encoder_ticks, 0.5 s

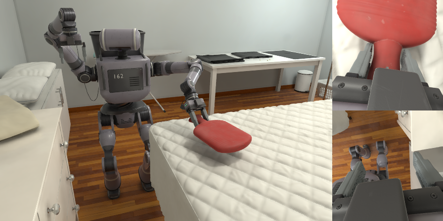R joints 161 28 -137 70 -36 110 -155, 399 -281 1194, 0 0 -100, 0 -100 0, 94. L joints 104 38 -112 76 -114 52 -116, 677 295 894, 68 12 -72, 20 -98 2, 57. Torso joints 260. Camera 1703 -198 1418, -89 27 -38, 29 96 -1
3875,2371,485,2839,1635,3302,282,94,3230,2476,771,2916,747,2645,727,57,260

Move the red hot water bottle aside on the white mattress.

3875,2372,485,2840,1635,3301,283,94,3232,2400,786,3024,678,2704,855,47,260
